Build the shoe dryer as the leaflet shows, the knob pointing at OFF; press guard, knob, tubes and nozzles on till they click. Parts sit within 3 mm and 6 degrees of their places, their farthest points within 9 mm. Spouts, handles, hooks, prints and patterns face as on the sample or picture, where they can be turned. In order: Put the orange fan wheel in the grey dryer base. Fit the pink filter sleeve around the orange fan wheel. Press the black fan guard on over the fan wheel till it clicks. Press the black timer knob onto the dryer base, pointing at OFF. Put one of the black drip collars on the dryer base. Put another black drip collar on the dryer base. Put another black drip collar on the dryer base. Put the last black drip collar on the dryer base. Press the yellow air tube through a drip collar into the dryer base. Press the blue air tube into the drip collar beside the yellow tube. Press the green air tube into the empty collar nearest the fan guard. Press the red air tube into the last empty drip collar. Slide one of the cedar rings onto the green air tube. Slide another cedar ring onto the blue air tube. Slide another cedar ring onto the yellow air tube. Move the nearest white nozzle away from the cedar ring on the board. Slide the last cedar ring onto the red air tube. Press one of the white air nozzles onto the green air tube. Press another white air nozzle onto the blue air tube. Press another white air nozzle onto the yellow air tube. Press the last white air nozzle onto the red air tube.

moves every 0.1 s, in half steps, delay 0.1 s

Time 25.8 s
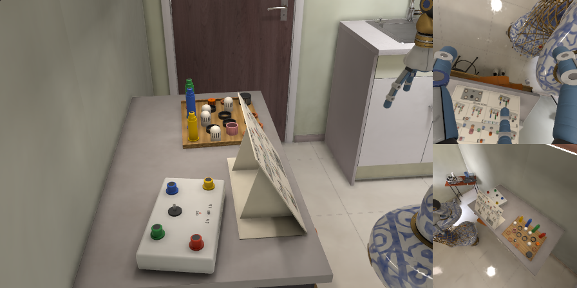C530 R629612496500600500480500402142t500418647i571541647m429541647e662543421

hold
R500494500
R500482500e500482500
R500466500e500464500
R500452500e500454500
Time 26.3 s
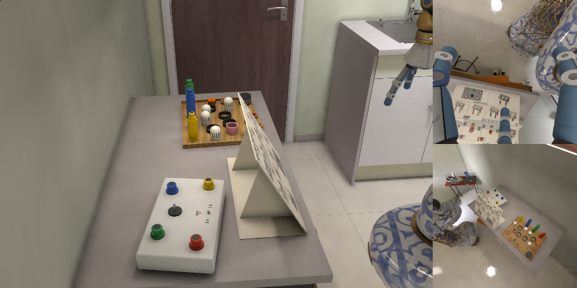C530 R629609496500600500480500402142t500418647i571541647m429541647e662542421

R500446500e500456500
R500450500e500458500
R500458500e500458500
R500460500e500458500
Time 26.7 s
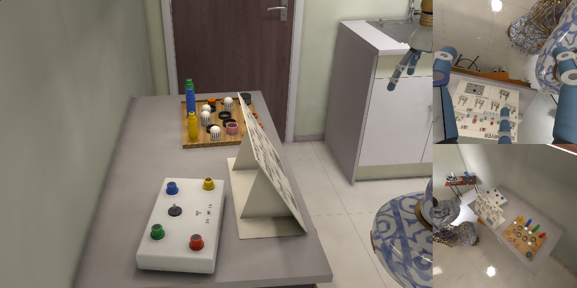C530 R629598496500600500480500402142t500418647i571541647m429541647e662533421

R500466500e500458500
R500480500e498466501
hold
hold
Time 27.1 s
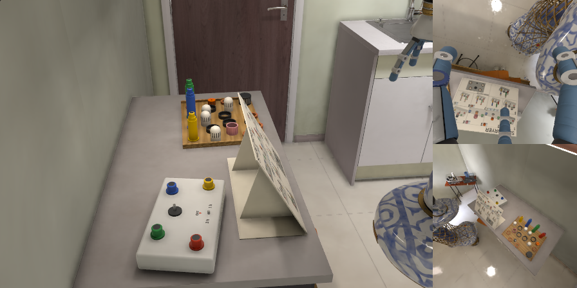C530 R629592496500600500480500402142t500418647i571541647m429541647e662524421

hold
hold
hold
B501498501
B504492503
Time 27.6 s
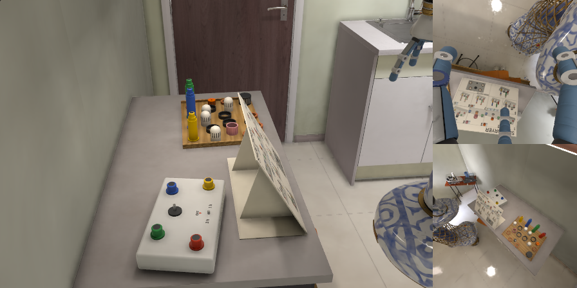C530 R629592496500600500480500402142t500418647i571541647m429541647e662524421

B508483507
B512474510
B516465514
B520458516
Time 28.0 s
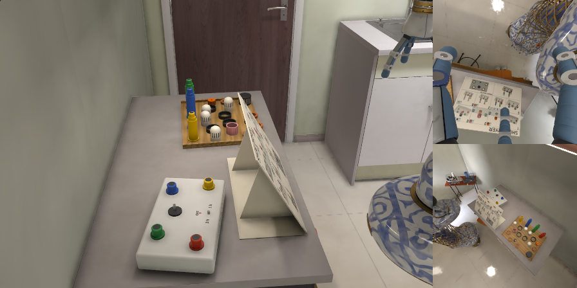C530 R626592504500600500482500402142t500418647i571541647m429541647e660524428

B523453519
B526447521
B528443523
B530440524
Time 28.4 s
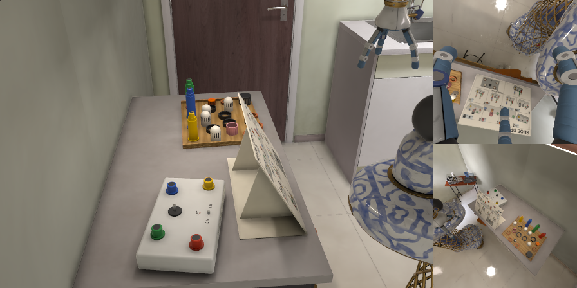C530 R615592525500600500488500401142t500418647i571541647m429541647e654524450

B531437525
B531437525
B531436525
B530439524
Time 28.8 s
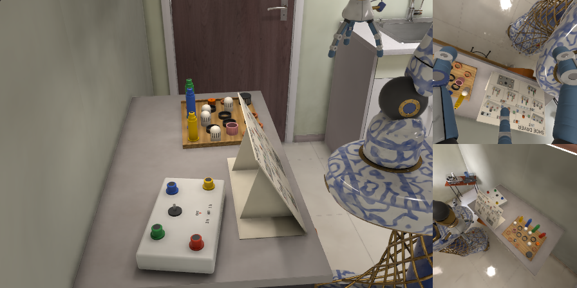C530 R599592551500600500496500400142t500418647i571541647m429541647e644524479

B529441524
B527445522
B524450520
B521457517
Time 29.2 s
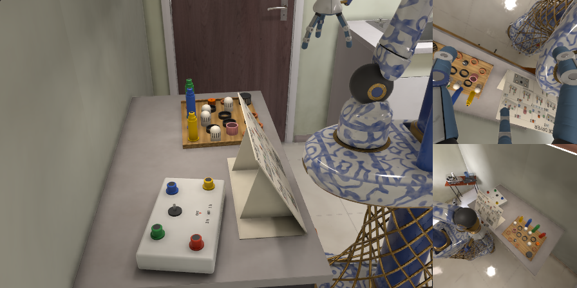C530 R583592574500600499502499400142t500418647i571541647m429541647e632524506

B518463515
B514470512
B510478509
B506487505
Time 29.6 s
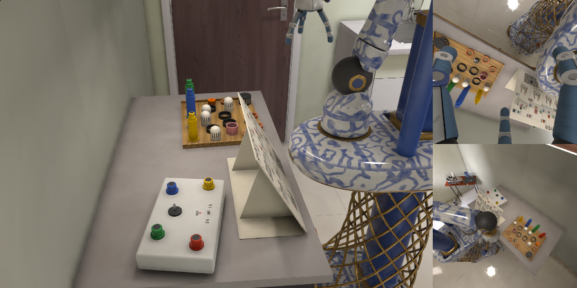C530 R572592588500600499506499400142t500418647i571541647m429541647e624524523

hold
hold
hold
hold
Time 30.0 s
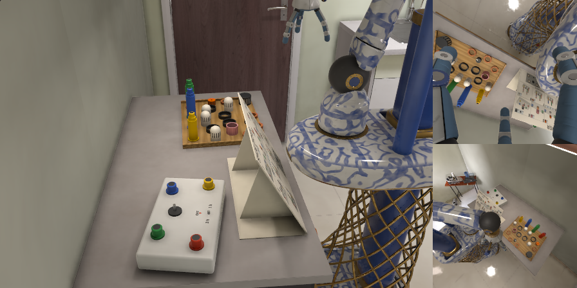C530 R571592589500600500507500400142t500418647i571541647m429541647e622524526

hold
hold
hold
Re487494488
Re467486477
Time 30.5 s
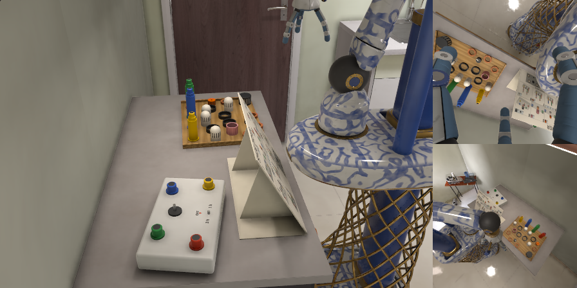C530 R571592589500600500507500400142t500418647i571541647m429541647e622524526

Re456484470
Re456486472
Re460488475
R502498499e464490480
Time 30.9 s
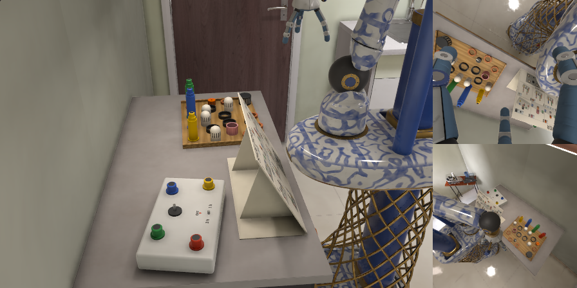C530 R571592589500600500507500400142t500418647i571541647m429541647e614521521

Re478494489
R500500500
hold
hold
hold
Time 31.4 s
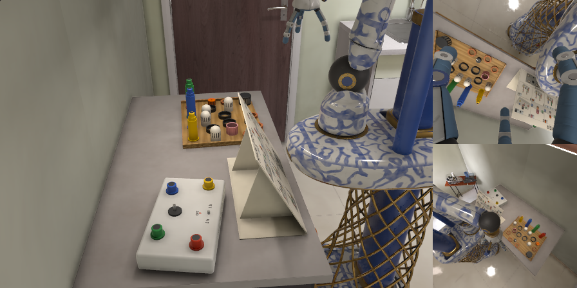C530 R571592589500600500507500400142t500418647i571541647m429541647e610520518

R490496508t500505500i495497500m505497500
R477496518t500511500i491495500m509495500
R454508531500502500500t500512500i490494500m510494500
R440520544500504500500t500510500i491495500m509495500
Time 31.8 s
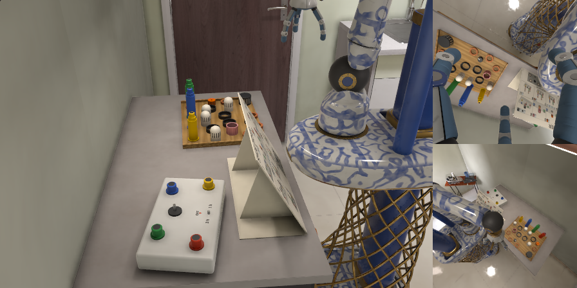C530 R568592592500600499507499400132t500426647i564537647m436537647e607519520

R427530553503508501500t500507500i491495500m509495500
R422536558505512502500t500505500i491495500m509495500
R421540560505514502500t500505500i491495500m509495500
R421544560504516505500t500506500i491495500m509495500
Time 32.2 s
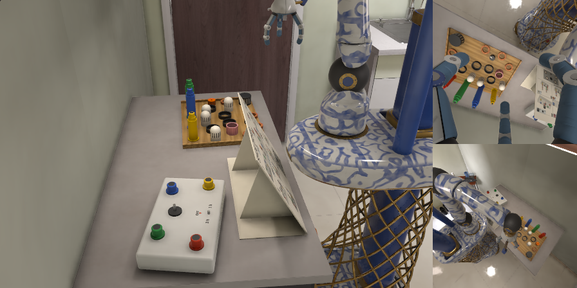C530 R552599603499600501500501400110t500435647i554531647m447531647e586518527

R421544560504518505500t500507500i491495500m509495500
R423544559506518504500t500508500i491494500m509494500
R420544558506518504500t500508500i490494500m510494500
R420546558506518504500t500508500i490494500m510494500
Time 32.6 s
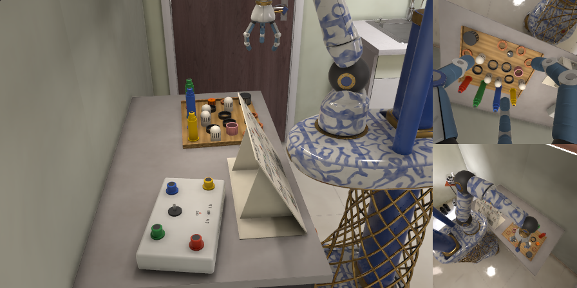C530 R535608615498600503488503401088t500444647i543525647m457525647e564525537

R422546558504518505500t500508500i490494500m510494500
R422548558505518507500t500508500i489494500m511494500
R424550557505518507500t500510500i494497500m506497500
R424554557507518506500t500512499i495497499m505497499
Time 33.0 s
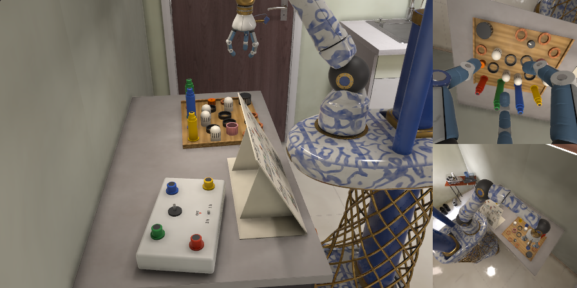C530 R518619627496600506475504403064t500453647i532518647m468518647e549536548

R426558556506518504500t500512500i496498500m504498500
R429560555504518505500t500503499i494497498m506497498
R430564552505516507500t500513496i480488492m520488492
R434570550505516507500t500504500i499500500m501500500
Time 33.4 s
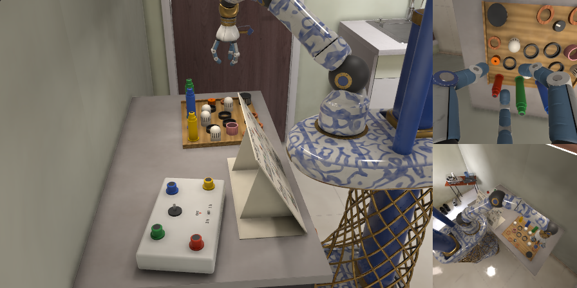C530 R503631639495599509463506407048t500464646i526515646m474515646e539550559

R438578544504514505500t500509498i492495497m508495497
R447582539502510506500t500498502i510506504m490506504e476590542
R461582531
R474576521503502503500
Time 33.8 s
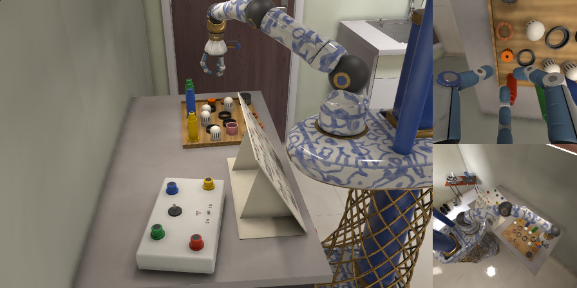C530 R491648647493599510455506411036t500471645i521512645m479512645e533569569

R487558512
R493538505
R498518501
hold
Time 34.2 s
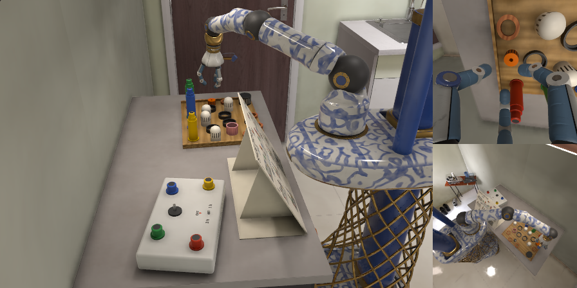C530 R488659650492599511455507411046t500469646i527516647m473516647e531579573

hold
hold
R497512497
R493528492498500501500
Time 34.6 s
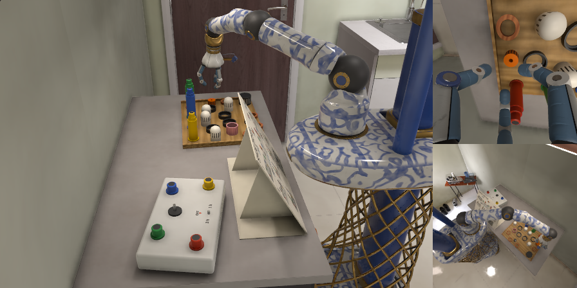C530 R488660650492599512455507411046t500469646i527516647m473516647e531579573

R495552493
R498566496
R500568500
R500560500
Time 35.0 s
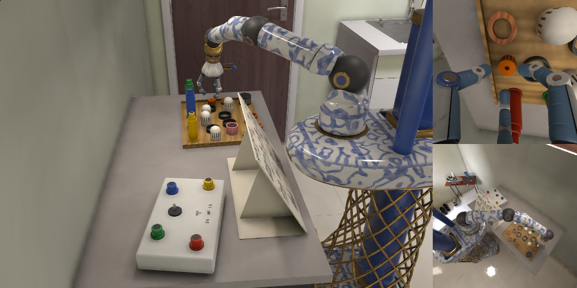C530 R487671648492599511455506411046t500469646i527516647m473516647e530584573

R500542500
R500526500
R500510500
hold
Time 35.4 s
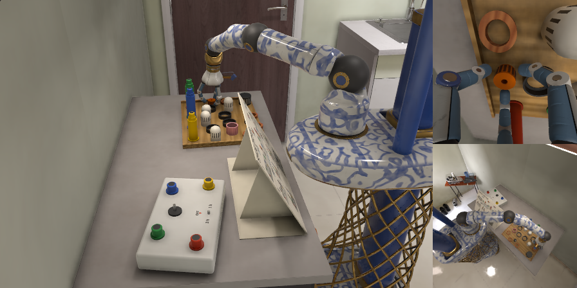C530 R487679648492599511454506411046t500469646i527516647m473516647e530590575

hold
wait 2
Rt500505500i495497500m505497500
hold
Rt500505500
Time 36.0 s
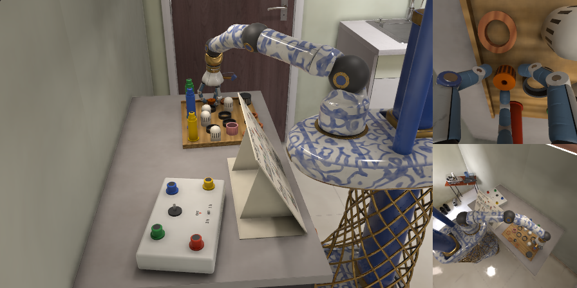C530 R487679648492599511454506411042t500471647i525515647m475515647e530590575

Rt500505500i495497500m505497500
Rt500505500i495497500m505497500
Rt500505500m505497500
Rt500502500m502499500
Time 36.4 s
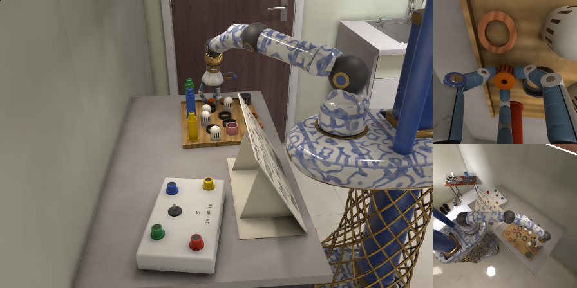C530 R487679648492599511454506411030t500477647i520512647m480512647e530590575

Rt500504498i494497497m506497497
Rt500508496i489494494m511494494
Rt500511495i485491492m515491492
R500492500i486492493m514492493
R500478500m513492494
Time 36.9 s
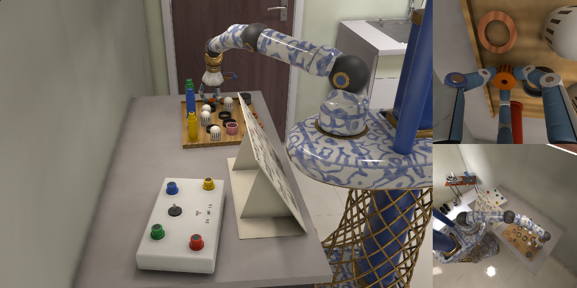C530 R487679648492599511454506411028t500478646i519511646m481511646e530590575

R498454496
R499430492
R500412483e495440472
R496402469e493432462
